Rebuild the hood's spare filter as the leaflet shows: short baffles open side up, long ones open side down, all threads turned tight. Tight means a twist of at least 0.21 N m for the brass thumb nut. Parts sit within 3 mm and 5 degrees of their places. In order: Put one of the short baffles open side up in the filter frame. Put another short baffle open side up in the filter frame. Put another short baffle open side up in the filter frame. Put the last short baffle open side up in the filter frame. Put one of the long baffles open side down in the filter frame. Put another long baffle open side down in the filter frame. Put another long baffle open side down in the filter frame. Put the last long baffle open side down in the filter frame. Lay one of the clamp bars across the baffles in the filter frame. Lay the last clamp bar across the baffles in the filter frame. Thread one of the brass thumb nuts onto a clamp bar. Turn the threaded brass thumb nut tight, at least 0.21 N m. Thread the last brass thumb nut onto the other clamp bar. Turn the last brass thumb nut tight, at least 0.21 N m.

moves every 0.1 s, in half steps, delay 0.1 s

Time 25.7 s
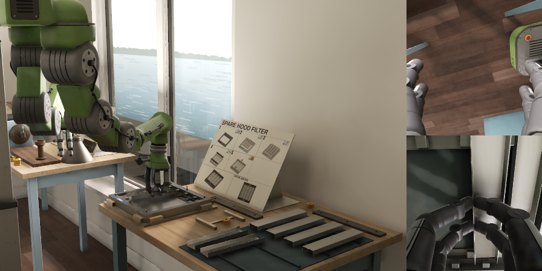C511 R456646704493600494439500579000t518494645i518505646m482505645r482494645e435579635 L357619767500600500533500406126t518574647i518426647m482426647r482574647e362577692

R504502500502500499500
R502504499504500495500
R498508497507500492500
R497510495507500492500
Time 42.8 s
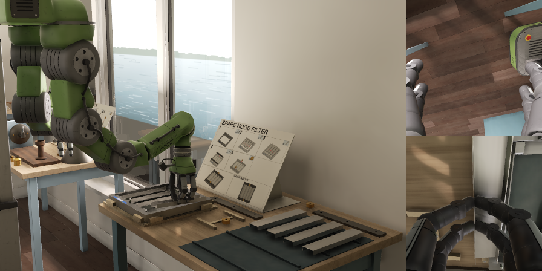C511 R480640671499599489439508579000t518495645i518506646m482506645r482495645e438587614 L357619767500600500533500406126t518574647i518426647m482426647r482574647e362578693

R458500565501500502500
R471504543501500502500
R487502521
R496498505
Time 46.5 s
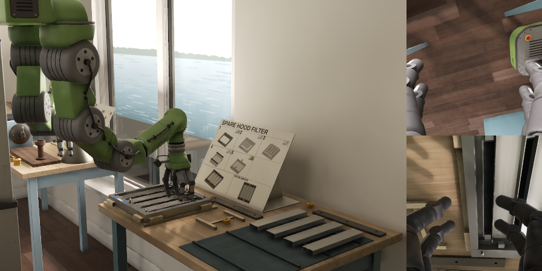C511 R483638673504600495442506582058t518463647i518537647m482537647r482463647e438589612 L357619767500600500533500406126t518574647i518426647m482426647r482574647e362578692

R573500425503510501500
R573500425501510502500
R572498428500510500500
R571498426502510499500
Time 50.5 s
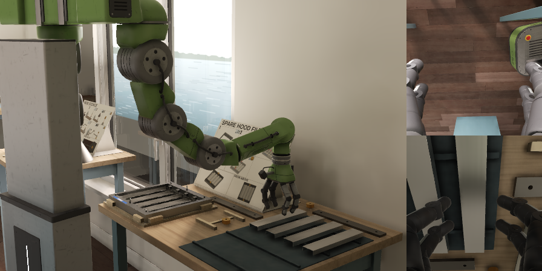C511 R564643657500600499439500579059t518462647i518537647m482538646r482462647e502585611 L359619746500600500556500417126t518574647i518426647m482426647r482574647e383578675

hold
hold
hold
hold
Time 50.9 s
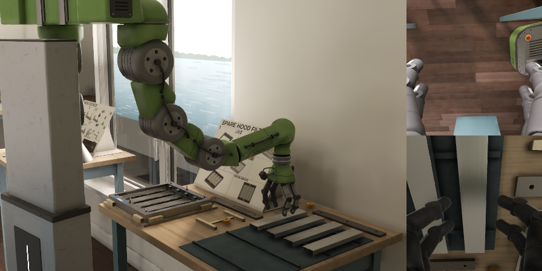C511 R564643656500600500439500579059t518462647i518537647m482538646r482462647e502585611 L359619745500600500556500417126t518574647i518426647m482426647r482574647e383578675

hold
hold
hold
R498498497
hold
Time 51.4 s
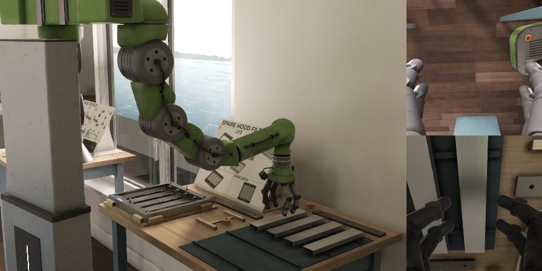C511 R564643656500600500439500579059t518462647i518537647m482538646r482462647e502585611 L359619746500600500556500417126t518574647i518426647m482426647r482574647e383578675

R497500495t500503499i500496499m500497500r500504499
R496504493t500507499i500491499m500491499r500509499
R493512492t500502500i500497500m500497500r500503500
R494520494t500499500i500502500m500501500r500499500
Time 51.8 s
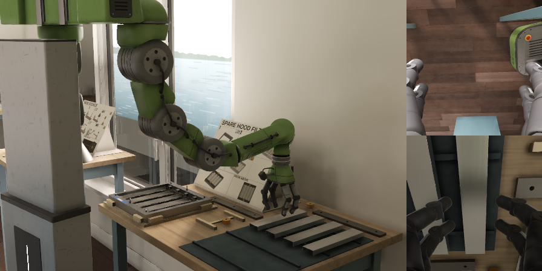C511 R563644656500600500439500579050t518467646i518532646m482533646r482467646e501586610 L359619745500600500556500417126t518574647i518426647m482426647r482574647e383578675

R498524497502500499500
R499524498r500497500
R501520497
R501514497500500500500
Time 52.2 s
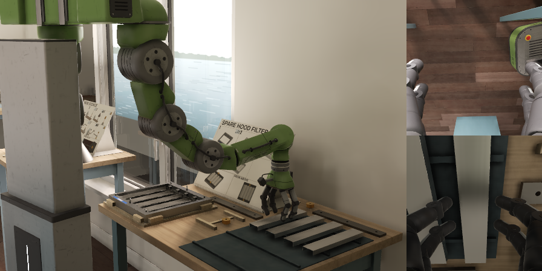C511 R563649655500600500439500579056t518464646i518536646m482536646r482465646e500587610 L359619745500600500556500417126t518574647i518426647m482426647r482574647e383578675

R499506498
hold
hold
hold
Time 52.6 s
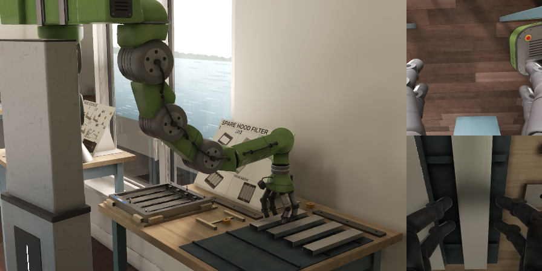C511 R563650655500600500439500579056t518464646i518536646m482536646r482464646e500587610 L359619745500600500556500417126t518574647i518426647m482426647r482574647e383578675

Rt500505500i500495500m500495500r500505500
R501500497
hold
Rt500505500i500495500m500495500r500505500
R499498498t500505500i500495500m500495500r500505500
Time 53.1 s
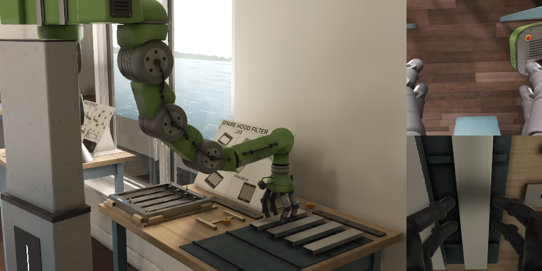C511 R563651655500600500439500579047t518469646i518532646m482531646r482469646e500587610 L359619746500600500556500417126t518574647i518426647m482426647r482574647e383578675

Ri500495500r500505500
Rt500505500i500495500m500495500r500505500
Rt500505500i500495500m500495500r500505500
Rt500501500i500499500m500499500r500501500
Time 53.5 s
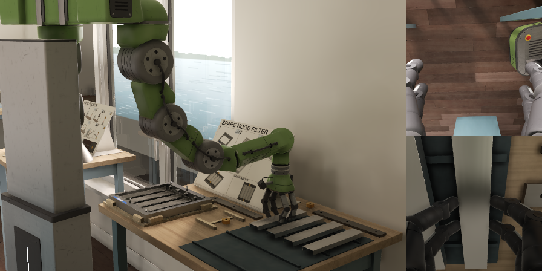C511 R563650655500600500439500579038t518474647i518527647m482527647r482474647e500587610 L359619745500600500556500417126t518574647i518426647m482426647r482574647e383578675

Rt500509497i500485496m500486496r500514496
Rt500519493i500472489m500472489r500527489
Rt500525489i500464483m500464483r500536483
Ri500465484m500466484r500535484
Rt500524490m500466485r500534485
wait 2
R499496498
R499492498
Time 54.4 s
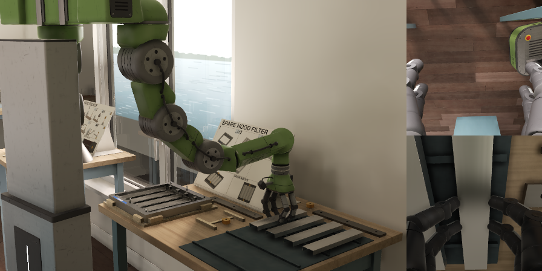C511 R563651655500600500439500579034t518476646i518525646m482525646r482475646e500587610 L359619745500600500556500417126t518574647i518426647m482426647r482574647e383578675

R499470498
R493450499
R465446503497500499500
R436456508495500498500
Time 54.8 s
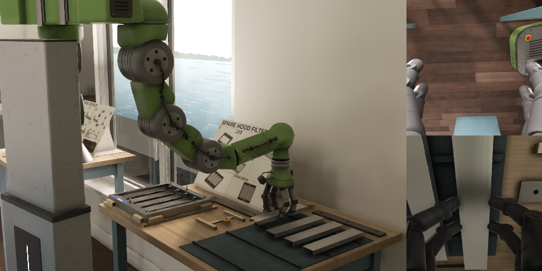C511 R562643656500600500439500580034t518476646i518525646m482525646r482475646e498587609 L359619746500600500556500417126t518574647i518426647m482426647r482574647e383578675

R411476513495500498500
R397492516495500498500
R392500516492500498500
R392500516492500498500
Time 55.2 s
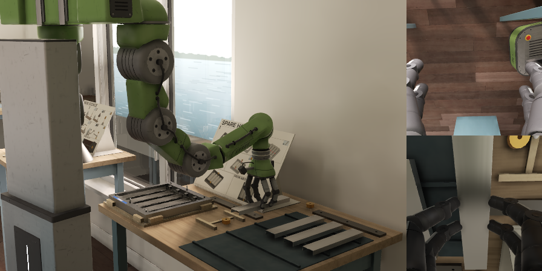C511 R542639659503600496439505579034t518476646i518525646m482525646r482476646e486591607 L359619745500600500556500417126t518574647i518426647m482426647r482574647e383578675

R392500516493500499500
R392500516493500499500
R392500516493500499500
R392498516493500499500
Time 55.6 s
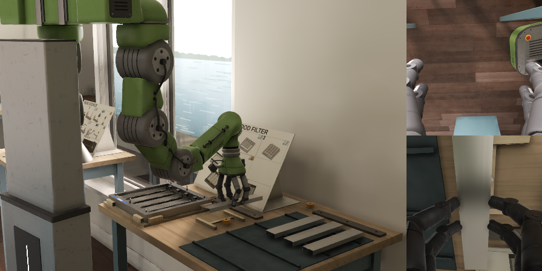C511 R520639663505599491440511579034t518476646i518525646m482525646r482476646e476592604 L359619746500600500556500417126t518574647i518426647m482426647r482574647e383578675

R391500515493500499500
R392500516493500499500
R393500518493500499500
R396498526493500499500
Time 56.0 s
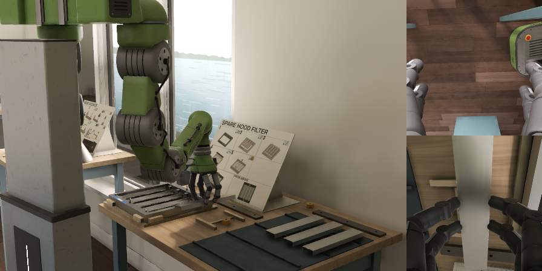C511 R497639666507599485440516578034t518476646i518525646m482525646r482476646e470592604 L359619746500600500556500417126t518574647i518426647m482426647r482574647e383578675

R404498542493500499500
R417498556495500498500
R438500553495500498500
R460502538
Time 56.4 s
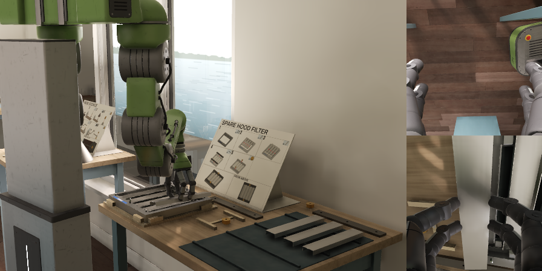C511 R478639676510598480440522577034t518476646i518525646m482525646r482476646e466590614 L359619746500600500556500417126t518574647i518426647m482426647r482574647e383578675

R478502519
R493500504501500502500
hold
hold
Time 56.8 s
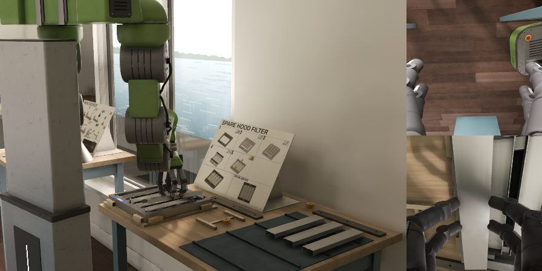C511 R474639680510597479440523577034t518476646i518525646m482525646r482476646e465589617 L359619746500600500556500417126t518574647i518426647m482426647r482574647e383578675

hold
hold
hold
R502500499
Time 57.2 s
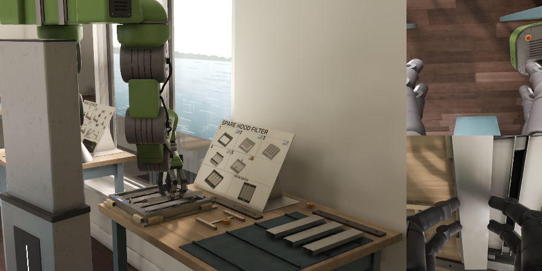C511 R474639680509597479440522577034t518476646i518525646m482525646r482476646e465589617 L359619746500600500556500417126t518574647i518426647m482426647r482574647e383578675

hold
hold
hold
R500508496
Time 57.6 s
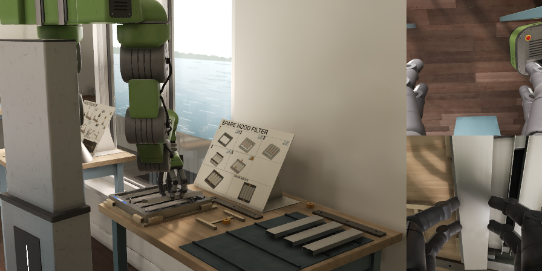C511 R474640680509597479440522577034t518476646i518525646m482525646r482476646e465589617 L359619746500600500556500417126t518574647i518426647m482426647r482574647e383578675

R500516496500498500500
R501518497
R502514499
R503508498
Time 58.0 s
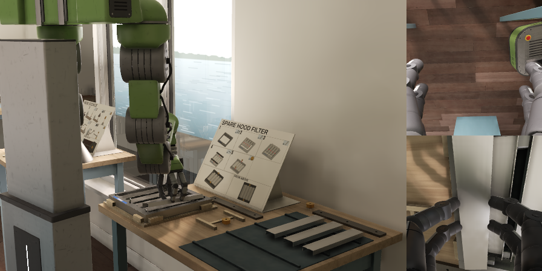C511 R474643680510597479440523576034t518476646i518525646m482525646r482476646e465591617 L359619746500600500556500417126t518574647i518426647m482426647r482574647e383578675

R504504500e501496502
R503502501503500496500e499498498
R501502497504500495500e496504493
R497506495504500495500e497508490
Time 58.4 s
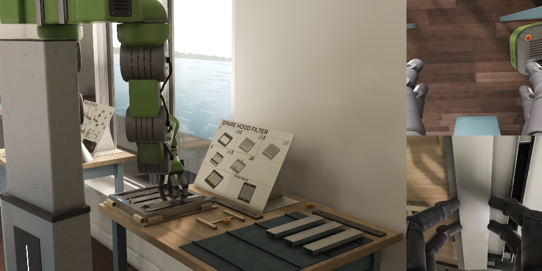C511 R475645681511597480440523577034t518476646i518525646m482525646r482476646e465591616 L359619746500600500556500417126t518574647i518426647m482426647r482574647e383578675

R497506495504500495500e495506491
R498504497503500496500e497502495
hold
hold
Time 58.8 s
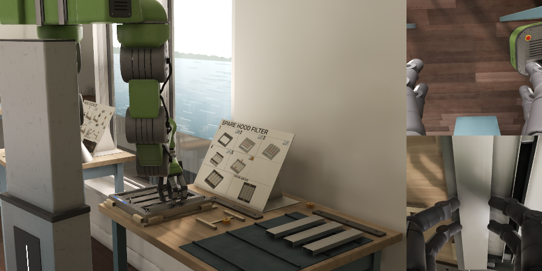C511 R474646681514597482440523577034t518476646i518525646m482525646r482476646e465592615 L359619746500600500556500417126t518574647i518426647m482426647r482574647e383578675

hold
R501500497t500512496i500481494m500482494r500518494
Rt500499500i500499500m500499500r500501500
Ri500501500m500501500r500499500
R499498498t500499500i500501500m500501500r500499500
R499496498t500499500i500501500m500501500r500499500
R497494499t500498500i500502500m500502500r500498500
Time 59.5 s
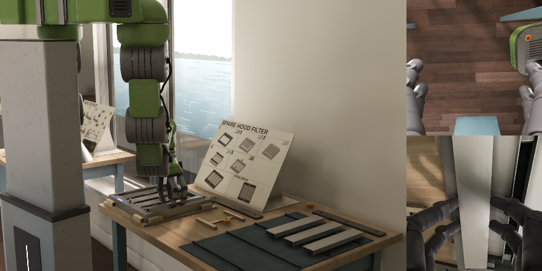C511 R474646681514597482441523577038t518473646i518528646m482528646r482473646e465592615 L359619746500600500556500417126t518574647i518426647m482426647r482574647e383578675

R497492499t500491500i500508500m500508500r500491500
R500488500t500490500i500509500m500509500r500490500
R500480500i500508500m500508500
R504474495
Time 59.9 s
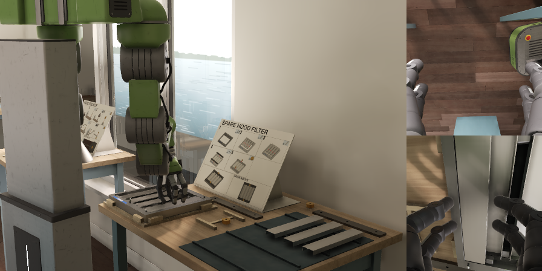C511 R474643681514597482440523577055t518464646i518535646m482535646r482465646e465591616 L359619746500600500556500417126t518574647i518426647m482426647r482574647e383578675

R525476488 L501498497
R553484480503500501500
R581494473505500504500
R600500470505500504500
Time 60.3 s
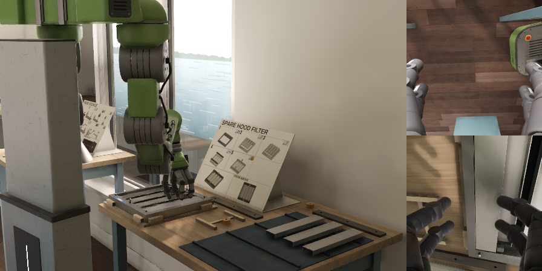C511 R484640678512598484440520578058t518463646i518537646m482537646r482463646e468591612 L359619746500600500556500417126t518574647i518426647m482426647r482574647e383578675

R610502471504500503500
R610502475505500502500
R609502474506500503500
R606502468505500502500
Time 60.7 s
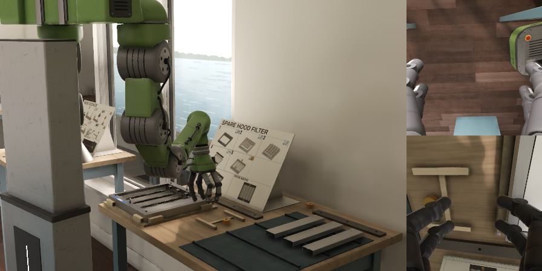C511 R508640673508599488439515578058t518463646i518537646m482537646r482463646e475592609 L359619746500600500556500417126t518574647i518426647m482426647r482574647e383578675

R605502458505500502500
R599500447505500502500
R594500439505500502500
R591502433505500502500
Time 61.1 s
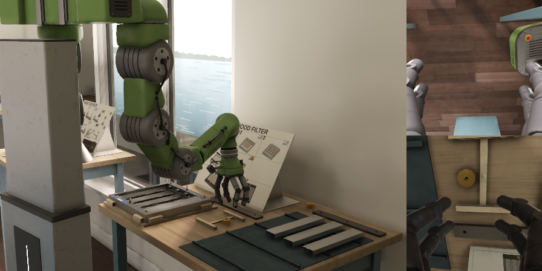C511 R530641662506599492439510579058t518463646i518537646m482537646r482463646e481592606 L359619746500600500556500417126t518574647i518426647m482426647r482574647e383578675

R592502435505500504500
R595500440505502504500
R599500447505502502500
R602502453505500502500
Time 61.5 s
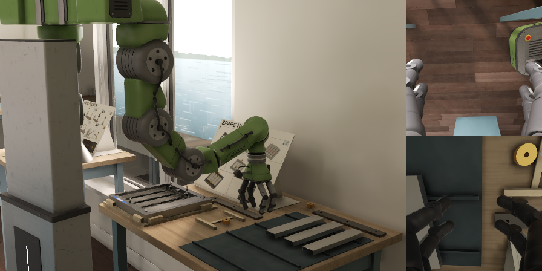C511 R550641650502600496440504580058t518463646i518537646m482537646r482463646e490591604 L359619746500600500556500417126t518574647i518426647m482426647r482574647e383578675

R604500456504500503500
R600500458504500503500
R580504467504500500500
R555506476
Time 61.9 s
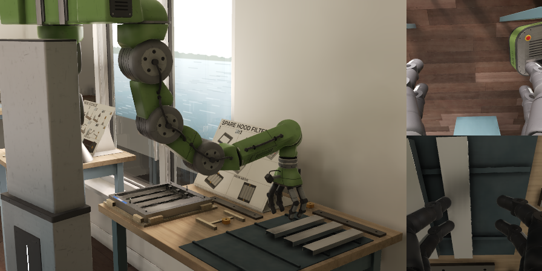C511 R571642642500600499439500579058t518463646i518537646m482537646r482463646e503586605 L359619746500600500556500417126t518574647i518426647m482426647r482574647e383578675

R527502487502500499500
hold
R497498499
R497500499
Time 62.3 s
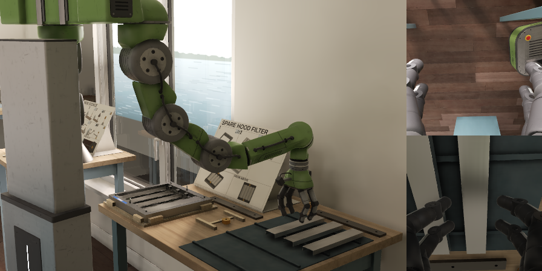C511 R575643640500600500439500579058t518463646i518537646m482537646r482463646e506585605 L359619745500600500556500417126t518574647i518426647m482426647r482574647e383578675

R499502498t500502500i500497500m500498500r500502500
R498516501t500504500i500495500m500495500r500505500
R498530501
R498532501t500504500i500495500m500495500r500505500
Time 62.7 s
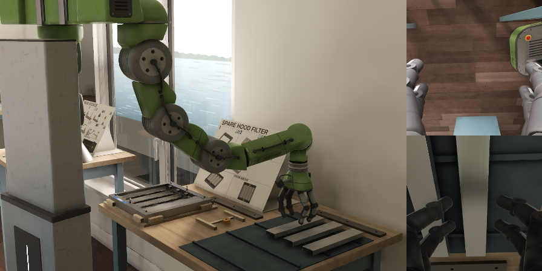C511 R574646640500600500439500579052t518466646i518534646m482534646r482467646e506585605 L359619745500600500556500417126t518574647i518426647m482426647r482574647e383578675

R497526499t500504500i500495500m500495500r500504500
R497516499t500504500i500495500r500504500
R499508498t500504500i500495500m500496500r500504500
R499502498t500504500i500495500m500496500r500504500
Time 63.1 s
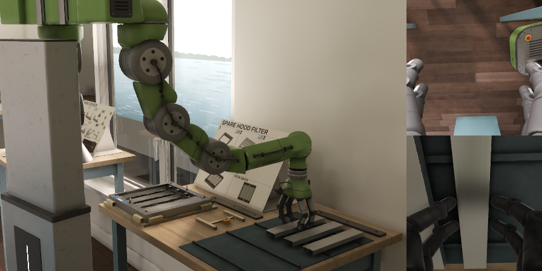C511 R574651641500600500439500579042t518471646i518528647m482529646r482471646e506586605 L359619745500600500556500417126t518574647i518426647m482426647r482574647e383578675

Rt500504500i500495500m500496500r500504500
Rt500504500i500495500m500496500r500499500
Rt500499500i500501500m500496500r500499500
Rt500504499i500493498m500494499r500506499
Rt500514496i500480493m500481494r500521494
Rt500524491i500467486m500470487r500533487
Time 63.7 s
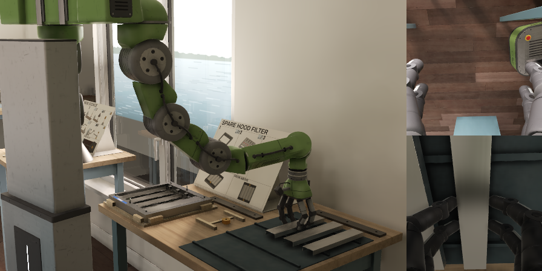C511 R574651641500600500439500579037t518472646i518525646m482525646r482472646e506586605 L359619746500600500556500417126t518574647i518426647m482426647r482574647e383578675

Rt500526490i500465484m500466484r500536484
Rr500535485
Rr500534485
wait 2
R499496498
R498490497
R498470497
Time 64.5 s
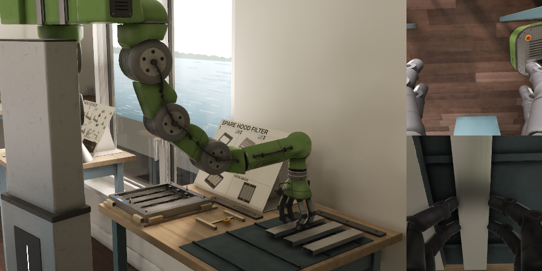C511 R574650640500600500439500579034t518475646i518524646m482524646r482475646e505586605 L359619746500600500556500417126t518574647i518426647m482426647r482574647e383578675

R494450501
R468448513
R439460527498500501500
R416478538496500500500
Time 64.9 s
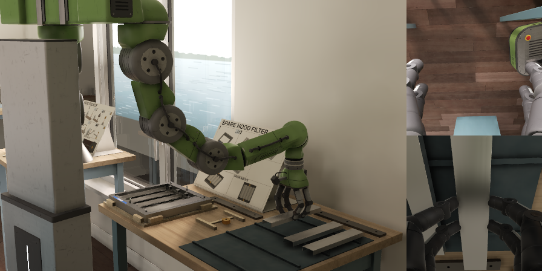C511 R568641643501600500439500579034t518475646i518524646m482524646r482475646e501587605 L359619745500600500556500417126t518574647i518426647m482426647r482574647e383578675

R403492545
R399498545
R401498544497500502500
R401500544
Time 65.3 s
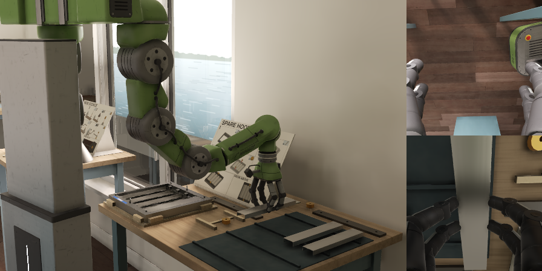C511 R547639653501600498439503579034t518475646i518524646m482524646r482475646e489591605 L359619746500600500556500417126t518574647i518426647m482426647r482574647e383578675

R399500545
R401500544499500503500
R401498544
R401498544498500501500
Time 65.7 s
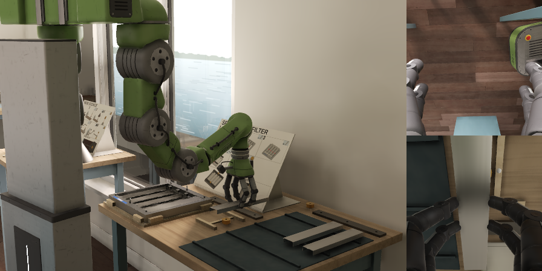C511 R526639663501600496439503579034t518475646i518524646m482524646r482475646e480593605 L359619746500600500556500417126t518574647i518426647m482426647r482574647e383578675

R401500544497500502500
R401500544
R402498546498500501500
R402498546498500501500
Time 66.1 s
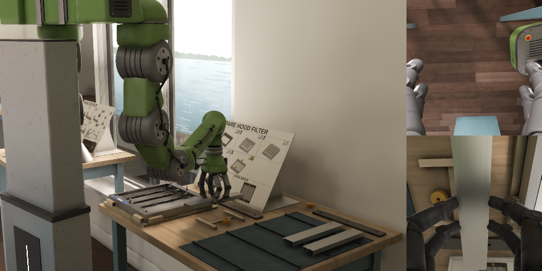C511 R504639673501600494440506579034t518475646i518524646m482524646r482475646e474593607 L359619746500600500556500417126t518574647i518426647m482426647r482574647e383578675

R401498544
R401498544499500503500
R403498543
R403496543499500503500
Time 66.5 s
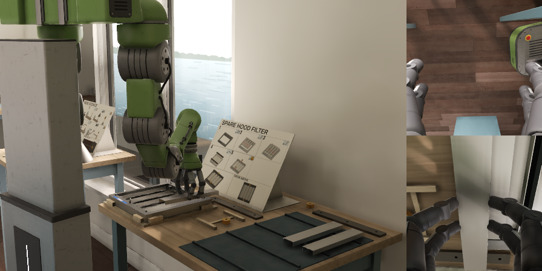C511 R483639683501600492440507579034t518475646i518524646m482524646r482475646e469592613 L359619746500600500556500417126t518574647i518426647m482426647r482574647e383578675

R407496543498500501500
R424500533
R448504522
R475504509
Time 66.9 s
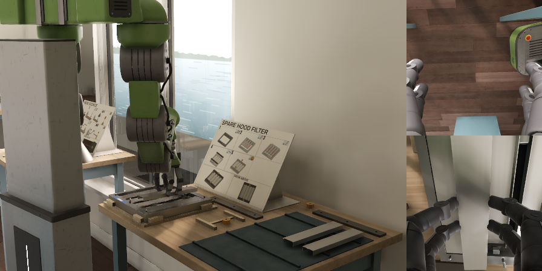C511 R467640691501600491440508579034t518475646i518524646m482524646r482475646e465591620 L359619746500600500556500417126t518574647i518426647m482426647r482574647e383578675

R492500502
R501498497501500502500
hold
hold
